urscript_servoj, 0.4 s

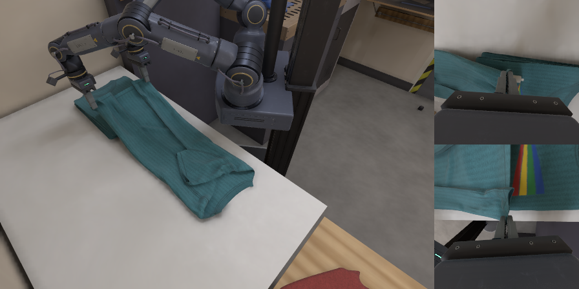R joints -17 61 11 77 -23 59 -15, 493 32 114, -15 9 -98, 81 -56 -17, 4. L joints -3 69 -9 42 -18 79 -120, 638 235 114, -14 11 -98, 80 -57 -18, 3. Torso joints 571. Base. Camera 47 928 756, 9 -65 -75, -99 -14 0
servoj([-0.3024, 1.0576, 0.1880, 1.3462, -0.3950, 1.0253, -0.2683]) # right
rq_move(247) # right
servoj([-0.0459, 1.2012, -0.1536, 0.7284, -0.3215, 1.3716, -2.0894]) # left
rq_move(248) # left
set_torso([0.571])
set_base([0.000, 0.000, 0.0000])

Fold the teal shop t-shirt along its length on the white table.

rq_move(254) # right
servoj([-0.0462, 1.2016, -0.1538, 0.7272, -0.3218, 1.3727, -2.0892]) # left
rq_move(251) # left
set_base([0.016, -0.010, 0.0016])
